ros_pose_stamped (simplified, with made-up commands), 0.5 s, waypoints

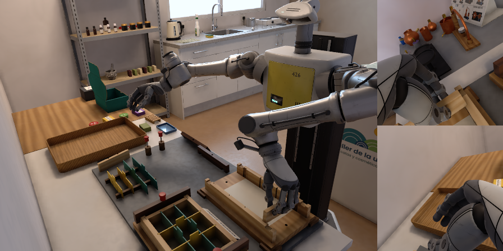R 656 -349 1024, 79 19 -58, 23 -97 0, 29, tips 15 28 134, 25 73 135, 7 74 135, -11 74 132. L 550 304 884, 18 4 -98, -9 -99 -5, 8, tips 16 -37 134, 25 -62 135, 7 -60 135, -12 -59 131. Base. Camera 1069 687 1449, -49 -75 -43, -82 57 -6
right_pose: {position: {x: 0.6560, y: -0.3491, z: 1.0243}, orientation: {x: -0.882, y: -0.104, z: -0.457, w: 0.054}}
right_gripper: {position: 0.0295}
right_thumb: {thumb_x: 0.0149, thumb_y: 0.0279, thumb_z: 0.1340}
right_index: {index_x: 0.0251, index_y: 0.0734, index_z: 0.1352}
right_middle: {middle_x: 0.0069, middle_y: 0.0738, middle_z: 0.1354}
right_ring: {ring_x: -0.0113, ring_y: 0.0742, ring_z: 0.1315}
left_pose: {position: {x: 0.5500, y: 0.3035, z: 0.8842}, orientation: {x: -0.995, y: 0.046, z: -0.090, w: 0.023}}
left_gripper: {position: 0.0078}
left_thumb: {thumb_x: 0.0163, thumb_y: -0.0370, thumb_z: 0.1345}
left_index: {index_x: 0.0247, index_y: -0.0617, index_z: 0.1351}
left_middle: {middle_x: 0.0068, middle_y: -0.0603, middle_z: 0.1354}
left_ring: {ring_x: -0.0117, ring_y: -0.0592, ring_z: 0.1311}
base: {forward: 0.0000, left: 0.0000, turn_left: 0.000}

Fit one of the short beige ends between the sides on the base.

right_gripper: {position: 0.0294}
right_thumb: {thumb_x: 0.0148, thumb_y: 0.0283, thumb_z: 0.1340}
right_middle: {middle_x: 0.0069, middle_y: 0.0736, middle_z: 0.1347}
right_ring: {ring_x: -0.0113, ring_y: 0.0734, ring_z: 0.1314}
left_pose: {position: {x: 0.5504, y: 0.3038, z: 0.8817}, orientation: {x: -0.995, y: 0.046, z: -0.086, w: 0.024}}
left_gripper: {position: 0.0000}
left_thumb: {thumb_x: 0.0124, thumb_y: -0.0481, thumb_z: 0.1309}
left_index: {index_x: 0.0240, index_y: -0.0560, index_z: 0.1336}
left_middle: {middle_x: 0.0065, middle_y: -0.0564, middle_z: 0.1335}
left_ring: {ring_x: -0.0117, ring_y: -0.0576, ring_z: 0.1300}
base: {forward: 0.0000, left: 0.0001, turn_left: 0.000}
